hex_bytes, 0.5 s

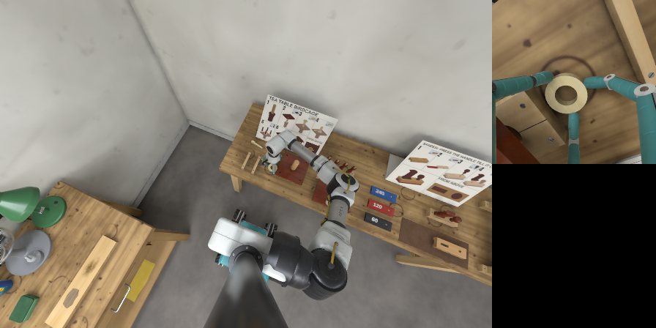R 155 1169 432, 4 100 -2, -10 2 99, 53, tips 0 -38 200, 18 11 200, -34 19 200. Base. Camera 1982, 0 93 36, 100 0 0

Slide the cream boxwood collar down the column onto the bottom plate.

800800800800800800CBD8008327F37D17E57F48337D97F3800800800
